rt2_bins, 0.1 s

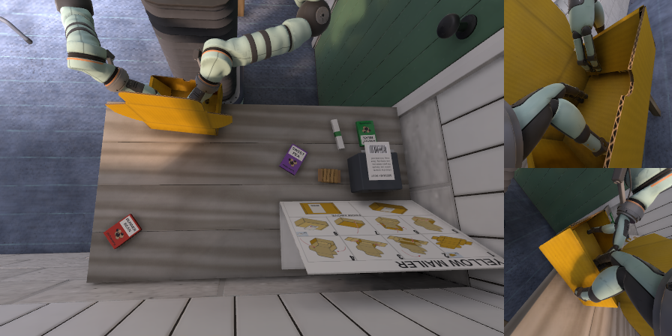R 485 -102 793, 26 -2 -97, 10 100 0, 41, tips 13 25 105, 18 79 105, 3 78 105. L 485 26 772, 3 -2 -100, -76 65 -4, 81, tips 13 11 102, 18 -89 104, 3 -90 105. Base. Camera 813 144 1500, -20 7 -98, 1 100 7

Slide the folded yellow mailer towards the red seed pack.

0 128 128 128 128 128 128 141 128 130 128 128 128 128 128 128 128 128 128 128 128 128 128 22 128 128 128 128 128 128 128 128 128 128 128 128
